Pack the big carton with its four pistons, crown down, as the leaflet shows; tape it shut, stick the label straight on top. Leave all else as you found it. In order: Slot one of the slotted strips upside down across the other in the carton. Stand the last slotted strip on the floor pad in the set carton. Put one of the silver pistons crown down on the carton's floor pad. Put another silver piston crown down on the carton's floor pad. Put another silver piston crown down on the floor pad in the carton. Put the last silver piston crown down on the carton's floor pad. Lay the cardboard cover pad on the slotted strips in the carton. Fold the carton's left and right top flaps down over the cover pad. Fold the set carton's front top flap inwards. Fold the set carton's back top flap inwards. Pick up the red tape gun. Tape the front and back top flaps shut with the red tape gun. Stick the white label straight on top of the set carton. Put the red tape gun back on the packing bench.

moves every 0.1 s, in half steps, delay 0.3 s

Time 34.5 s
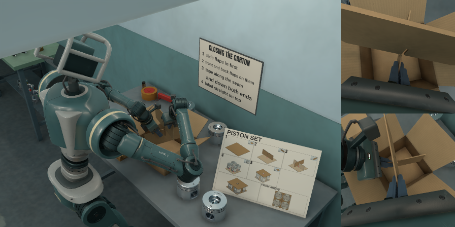C535 R499750585479587545591500542002e518731491 L487773599545587521542500409002e409729640

R500546500
R500548500
R500550500
R498550499
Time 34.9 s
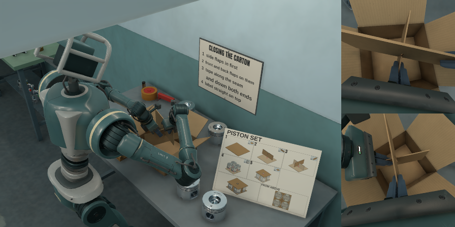C535 R499759585479587545591500542002e516734489 L487773599545587521542500409002e409729640

R498546499498500499520
R498530499
hold
hold
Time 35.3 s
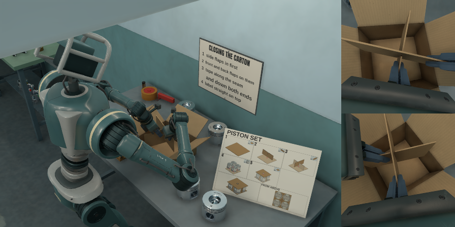C535 R499770585479587546591500542002e513737487 L487773599545587521542500409002e409729640

hold
hold
hold
hold
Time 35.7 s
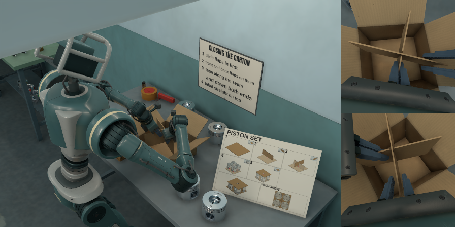C535 R499772585479587545591500542022e512739486 L487773599546587521542500409002e409729640

R501496498
R506478490
R511458481
R515448474
R511452476e509484484
